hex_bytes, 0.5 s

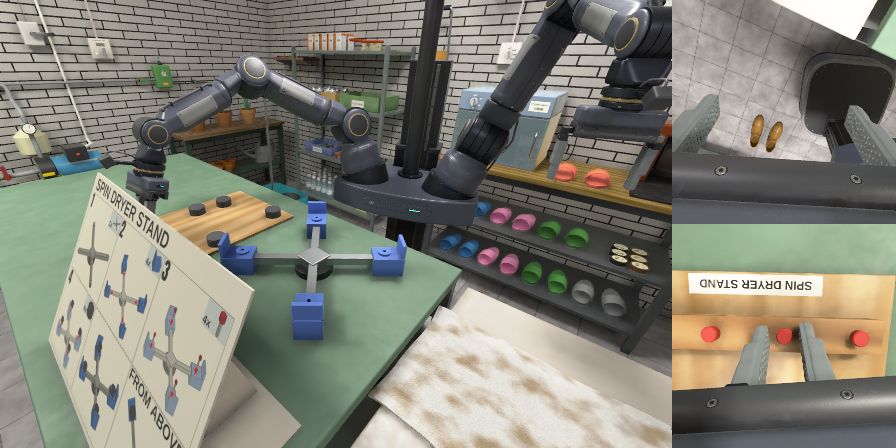R -478 372 668, -20 94 -28, -82 0 57, 25. L 473 182 527, 0 100 0, -92 0 39, 110. Base. Camera 1250, 1 48 88, 100 -2 0

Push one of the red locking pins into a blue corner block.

8057F9808800800800FEE800800800800800800000800800800
